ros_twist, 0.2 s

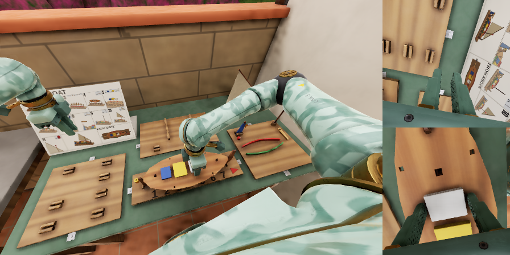R 336 -136 81, 0 0 -100, -99 16 0, 62. L 601 253 200, 0 0 -100, 99 -16 0, 16. Base. Head -24 49. Camera 135 -32 567, 60 -27 -75, -41 -91 0

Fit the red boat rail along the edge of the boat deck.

right_twist: {linear: {x: 0.001, y: -0.006, z: 0.071}, angular: {x: 0.00, y: 0.00, z: 0.00}}
right_gripper: {position: 0.062}
left_twist: {linear: {x: 0.000, y: 0.000, z: 0.000}, angular: {x: 0.00, y: 0.00, z: 0.00}}
left_gripper: {position: 0.016}
cmd_vel: {linear: {x: 0.000, y: 0.000}, angular: {z: 0.00}}
head: {pan: 0.00, tilt: 0.00}
